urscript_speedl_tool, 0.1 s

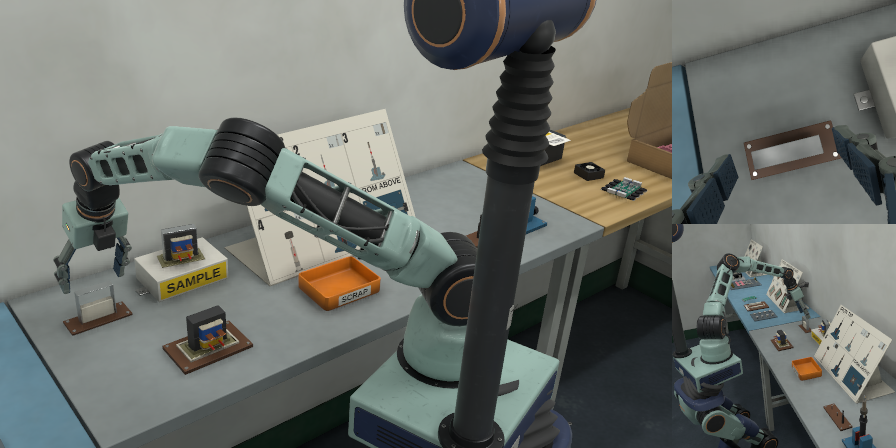R -431 771 1196, -23 93 29, 80 1 60, 91. Camera 1675, 1 48 88, 100 -3 0

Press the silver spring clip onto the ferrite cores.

speedl(in_tool([-0.030, 0.000, 0.066, -0.05, 0.00, 0.03]), a=5)
rq_move(86)
